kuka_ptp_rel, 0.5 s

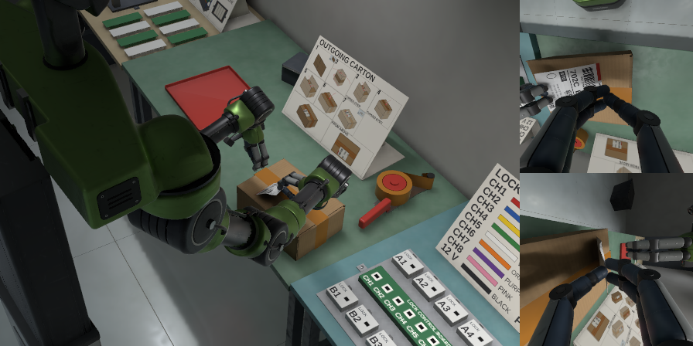R joints -19 33 49 21 -77 -78, 609 130 179, -7 87 -49, -3 49 87, 0, tips 0 -7 144, 12 6 146, -12 6 146. L joints 1 19 83 -27 -94 -99, 601 248 185, 5 -23 -97, 11 97 -22, 0, tips 0 4 144, 12 -4 147, -12 -6 146. Torso joints 766. Base. Camera -266 -885 1513, 44 57 -69, 80 -60 1

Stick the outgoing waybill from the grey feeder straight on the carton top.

R: PTP_REL {A1 -0.51, A2 0.85, A3 -2.62, A4 -6.51, A5 0.43, A6 1.45}
L: PTP_REL {A1 -6.01, A2 1.03, A3 -6.91, A4 -5.25, A5 1.81, A6 7.12}
L: GRIP(0.1)
